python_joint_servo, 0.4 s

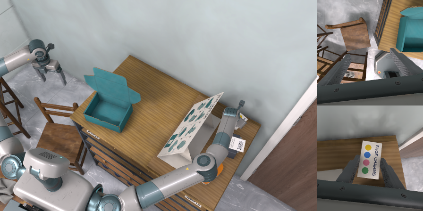R joints 102 49 -118 51 -87 53 -149, 828 -634 79, 46 -22 -86, -43 -90 0, 58. L joints 124 57 -103 99 -70 103 -127, 558 383 266, 0 0 -100, 19 -98 0, 110. Torso joints 646. Base. Camera -100 -523 1544, 49 21 -85, 39 -92 0
right.servo_j([1.780, 0.847, -2.056, 0.893, -1.523, 0.932, -2.605])
right.gripper.move(0.058)
left.servo_j([2.162, 0.992, -1.789, 1.726, -1.215, 1.792, -2.208])
left.gripper.move(0.110)
torso.move(0.646)
base.move(0.000, 0.000, 0.000)

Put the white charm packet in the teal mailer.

right.servo_j([1.898, 0.845, -2.058, 0.893, -1.488, 1.039, -2.675])
right.gripper.move(0.056)
left.servo_j([2.131, 0.888, -1.771, 1.696, -1.197, 1.759, -2.146])
